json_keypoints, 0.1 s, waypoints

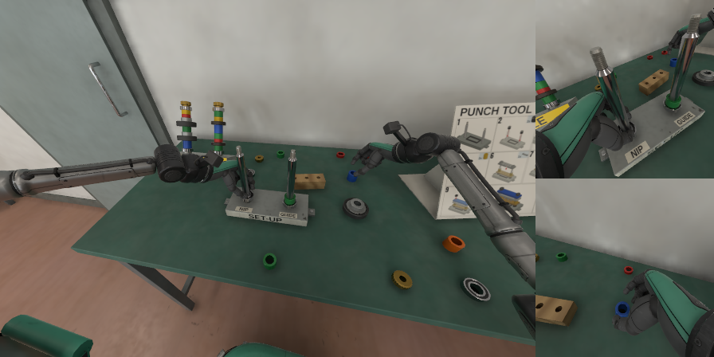R 682 -150 56, -2 51 -86, 100 5 1, 29, tips 15 17 124, 15 78 125, 6 43 74, -10 40 66, -21 39 59. L 496 176 69, 0 -44 -90, -99 14 -7, 18, tips 15 -30 124, 24 -64 125, 6 -63 126, -10 -40 66, -21 -39 60. Base. Head 13 33. Camera 157 20 446, 71 19 -67, 23 -97 -4
{"right": {"points": [684.4, -210.6, 159.1, 657.6, -151.1, 55.5, 706.4, -148.7, 55.8], "thumb": [15.3, 16.6, 124.0], "index": [15.3, 77.6, 125.2], "middle": [6.3, 43.4, 73.9], "ring": [-10.0, 40.0, 66.2], "little": [-21.1, 38.7, 59.3]}, "left": {"points": [495.8, 229.6, 176.2, 476.9, 179.1, 67.3, 514.7, 173.9, 69.9], "thumb": [15.0, -30.1, 124.2], "index": [23.9, -63.8, 125.4], "middle": [6.1, -62.9, 125.5], "ring": [-9.8, -40.2, 66.4], "little": [-21.5, -38.9, 59.9]}, "base": [0.0, 0.0, 0.000], "head": [0.231, 0.578]}

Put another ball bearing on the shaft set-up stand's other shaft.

{"right": {"points": [685.9, -209.5, 158.5, 659.0, -150.0, 54.9, 707.9, -147.5, 55.1], "thumb": [15.4, 17.3, 124.2], "index": [15.2, 77.8, 125.0], "middle": [6.3, 43.4, 73.3], "ring": [-10.0, 40.1, 66.2], "little": [-20.8, 38.6, 59.2]}, "left": {"points": [496.7, 229.8, 155.1, 476.3, 180.0, 46.1, 514.9, 174.8, 48.2], "thumb": [11.1, -29.1, 124.3], "index": [23.9, -64.0, 125.4], "middle": [6.5, -63.3, 126.1], "ring": [-9.8, -40.3, 66.0], "little": [-20.7, -38.9, 59.3]}, "base": [0.0, -0.1, 0.000]}
